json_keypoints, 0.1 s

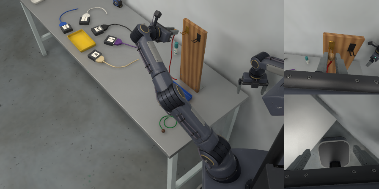R 446 4 925, 0 0 -100, 0 -100 0, 110. L 530 414 1239, 66 -62 -42, -68 -73 0, 18. Camera -623 374 2167, 62 12 -77, 12 -99 -5
{"right": {"points": [446.2, 4.7, 1045.1, 445.8, 69.4, 924.9, 446.0, -60.6, 925.2]}, "left": {"points": [450.1, 488.3, 1289.6, 516.5, 400.0, 1239.0, 542.5, 427.8, 1239.1]}}

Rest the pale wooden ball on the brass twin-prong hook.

{"right": {"points": [446.0, 4.5, 1045.1, 445.6, 69.4, 925.0, 445.9, -60.6, 925.2]}, "left": {"points": [466.5, 476.1, 1284.5, 533.7, 389.3, 1233.8, 554.9, 410.9, 1233.9]}}
